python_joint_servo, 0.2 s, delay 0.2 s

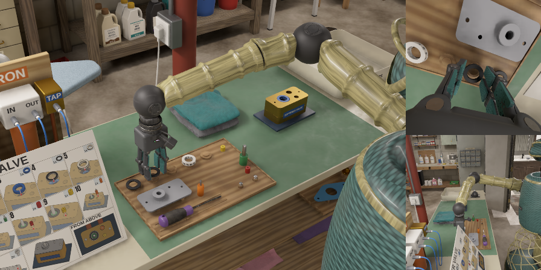R joints 103 9 75 88 104 78 -103, 727 178 52, 0 0 -100, 3 100 0, 40. Torso joints 521. Base. Camera -243 816 1043, 61 -52 -60, -63 -77 3
arm.servo_j([1.802, 0.160, 1.302, 1.541, 1.811, 1.353, -1.789])
arm.gripper.move(0.040)
torso.move(0.521)
base.move(0.000, 0.000, 0.000)

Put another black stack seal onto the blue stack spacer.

arm.servo_j([1.824, 0.162, 1.318, 1.538, 1.832, 1.376, -1.795])
arm.gripper.move(0.036)
